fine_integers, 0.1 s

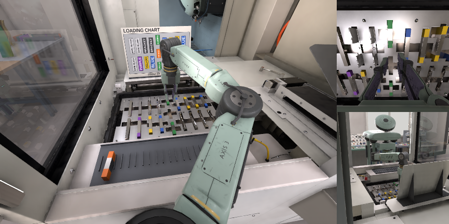R 822 -102 133, 1 -1 -100, -1 -100 1, 24. Base. Head -8 41. Camera 239 -11 541, 75 -10 -66, -14 -99 0
82195,-10181,13256,31356,-151,98,2378,0,0,0,-1365,7180

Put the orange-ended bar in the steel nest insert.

77455,-7208,14856,31453,-289,-20,2377,-2,-6,-4,-1359,7178
